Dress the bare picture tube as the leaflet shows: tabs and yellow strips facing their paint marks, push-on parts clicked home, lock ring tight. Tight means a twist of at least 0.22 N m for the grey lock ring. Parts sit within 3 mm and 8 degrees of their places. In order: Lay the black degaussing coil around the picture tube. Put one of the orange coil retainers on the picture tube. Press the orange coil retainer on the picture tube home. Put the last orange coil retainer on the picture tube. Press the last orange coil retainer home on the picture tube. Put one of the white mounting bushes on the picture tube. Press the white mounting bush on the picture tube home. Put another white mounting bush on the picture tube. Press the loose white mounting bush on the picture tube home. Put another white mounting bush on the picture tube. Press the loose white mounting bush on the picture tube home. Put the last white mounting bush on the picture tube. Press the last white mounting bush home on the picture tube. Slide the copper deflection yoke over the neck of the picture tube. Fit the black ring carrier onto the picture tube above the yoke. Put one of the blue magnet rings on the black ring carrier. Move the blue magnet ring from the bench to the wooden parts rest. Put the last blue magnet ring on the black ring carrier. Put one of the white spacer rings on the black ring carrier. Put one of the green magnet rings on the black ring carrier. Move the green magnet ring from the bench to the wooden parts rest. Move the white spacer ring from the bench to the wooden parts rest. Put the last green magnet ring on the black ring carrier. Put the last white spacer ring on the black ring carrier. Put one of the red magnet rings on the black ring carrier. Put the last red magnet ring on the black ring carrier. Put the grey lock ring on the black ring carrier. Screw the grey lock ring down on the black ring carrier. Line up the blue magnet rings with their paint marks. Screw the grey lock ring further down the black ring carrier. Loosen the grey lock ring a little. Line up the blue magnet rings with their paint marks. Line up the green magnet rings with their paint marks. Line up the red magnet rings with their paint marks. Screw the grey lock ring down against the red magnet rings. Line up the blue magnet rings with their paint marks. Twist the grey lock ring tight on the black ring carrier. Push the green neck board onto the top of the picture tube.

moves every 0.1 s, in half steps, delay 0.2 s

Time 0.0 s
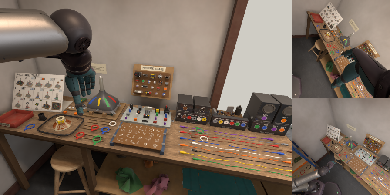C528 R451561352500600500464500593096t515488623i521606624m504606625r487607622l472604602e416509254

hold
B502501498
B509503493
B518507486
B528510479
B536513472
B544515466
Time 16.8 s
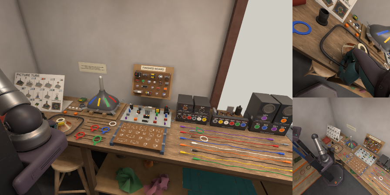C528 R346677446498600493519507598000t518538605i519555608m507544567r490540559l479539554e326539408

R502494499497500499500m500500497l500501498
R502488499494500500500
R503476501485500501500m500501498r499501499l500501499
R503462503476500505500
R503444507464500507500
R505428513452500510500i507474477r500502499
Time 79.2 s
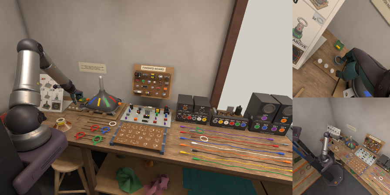C528 R363660522500600500504500600014t515526624i515568625m506544574r490540566l478539560e364540438

hold
R501516497
R500532496
R500544496
R499542498
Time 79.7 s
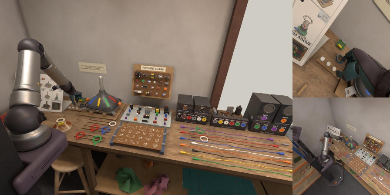C528 R363662521500600499503501600014t515526624i515568625m506544574r490540566l478539560e364541439

R501536497
R501530497
R501524497
R501518497t500504500i500495500
R501512497
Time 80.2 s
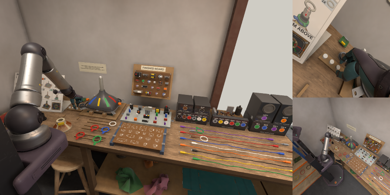C528 R363670521500600500503500600014t515526624i515568625m506544574r490540566l478539560e364546442

R501508497t500504500i500494500
Rt500504500i501494500
Ri501494500
Rt500503500i500499499
Rt500502499i500495498
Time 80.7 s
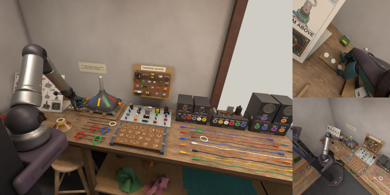C528 R363671521500600500503500600006t515531624i515561626m506544574r490540566l478539560e364547443

Rt500506498i501491497m500500498r500500498l501500498
R501500497t501509497i502488497m500500497r500500497
R501498497m500500497l501501497
R501488497m500500497r500500497
R500474496m500500497r500500497l501500497
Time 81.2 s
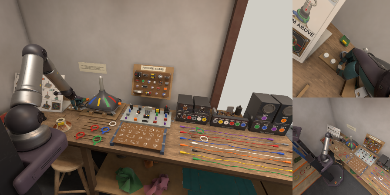C528 R363672521500600500503500600004t515532624i516560626m506544572r490540563l479539557e364547443

R501452497m500500497r500500497l500500498
R504434494m500500497r500500497l500500498
R520426486m500500497r500500497l500500498
R541424473500498500500
R569430456i501491497m500500497r500501498l500501498
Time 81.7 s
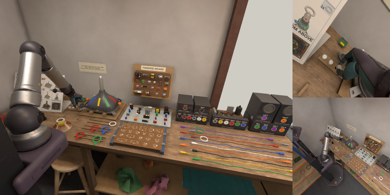C528 R363663520500600500503500600005t515532624i516559626m506544567r491540559l479540554e365541439

R592432443501498502500
R610438434501498502500
R625442430500496500500t502509498m500501498r499501499l500501499
R636446430500496500500
R645450436500496500500
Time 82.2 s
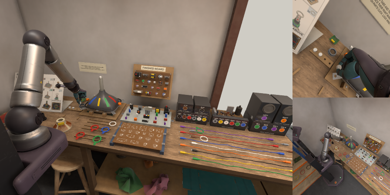C528 R381650510500600500502500600005t515532624i516559626m507544564r490541557l479541552e383527429

R650456444m500500499r500501499
R652462456500496500500
R654468473
R653472490
R648478516500498500500
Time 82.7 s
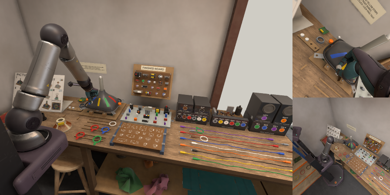C528 R409642499500600500499500600005t515531624i516559625m507545563r490542556l478541551e413523415

R639484538
R628492564500496500500
R617500586
R603510606
R591518619502498499500
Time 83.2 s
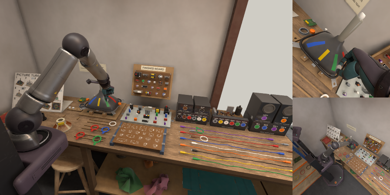C528 R436639507500600499497501600005t515531624i516559625m507545563r490542556l478541551e434533411

R574528626502498499500
R562536626502496499500
R547546621
R535552613
R522556595502498499500
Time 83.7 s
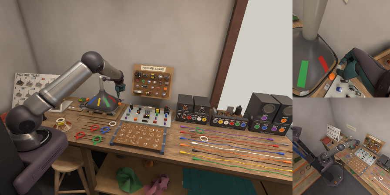C528 R452645531500600499495500600005t515531624i516559625m507545563r490542556l478541551e441554426

R512554575
R504538548
hold
hold
hold
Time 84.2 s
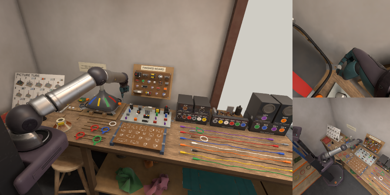C528 R455654546500600500494500600005t515531624i516559625m507545563r490542556l478541551e438573438

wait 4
R497498499
hold
hold
R499504503
R501512504499500503500
R501518504
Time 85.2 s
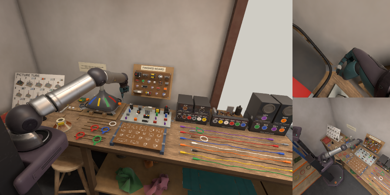C528 R455655546500600500494500600005t515531624i516559625m507545563r490542556l478541551e438573438

R501522502
R500520500
R497520499
R499516498
R499512498
